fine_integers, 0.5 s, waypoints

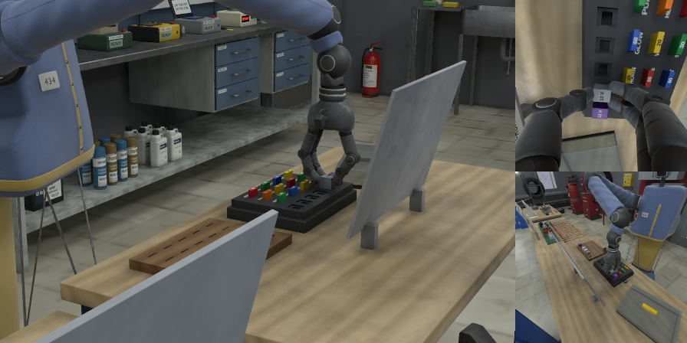R 812 28 76, -1 -2 -100, -97 25 1, 23, tips 0 -22 175, 15 23 177, -15 23 177. Base. Camera 1141 -1852 624, -25 93 -27, 97 26 1
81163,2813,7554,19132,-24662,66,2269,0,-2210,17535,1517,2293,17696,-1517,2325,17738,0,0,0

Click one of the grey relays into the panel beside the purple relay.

81133,2762,7226,19122,-24658,71,823,0,475,16384,1517,128,16918,-1517,46,16948,3,1,0
